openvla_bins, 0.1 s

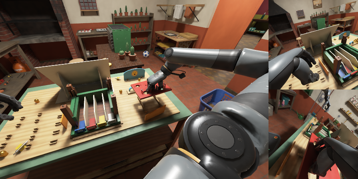R 115 18 622, -2 77 64, -98 11 -17, 21, tips 15 20 122, 26 71 123, 6 45 64, -14 42 57. L -455 84 380, 40 62 68, 31 60 -74, 30, tips 16 -24 124, 26 -70 125, 6 -70 125, -13 -40 66. Base. Head -39 40. Camera 554, 0 -77 -64

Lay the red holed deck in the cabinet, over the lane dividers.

117 116 114 129 129 127 16 128 128 128 128 128 128 128 128 128 128 128 128 128 128 128 128 128 128 79 128 128 128 128 128 128 128 128 128 128 128 128 128 128 128 128 128
